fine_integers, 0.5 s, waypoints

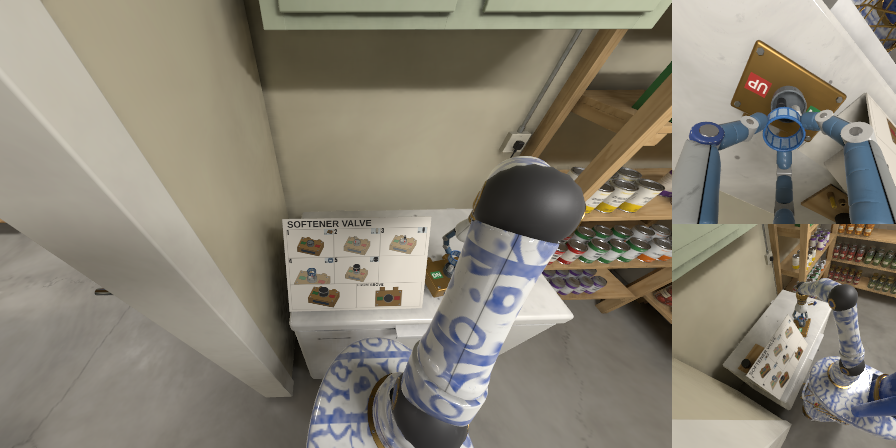R 436 -247 127, 0 0 -100, -19 98 0, 40, tips 0 -28 146, 25 14 146, -23 14 146. Base. Camera 20 149 703, 70 -2 -71, -3 -100 0
43577,-24651,12694,3008,-31227,-38,3963,0,-2799,14620,2468,1359,14594,-2344,1395,14579,0,0,0

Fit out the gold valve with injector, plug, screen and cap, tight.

42591,-24786,11861,3007,-31151,-60,2479,0,-1980,14361,1469,781,14213,-1545,795,14279,35,3,9
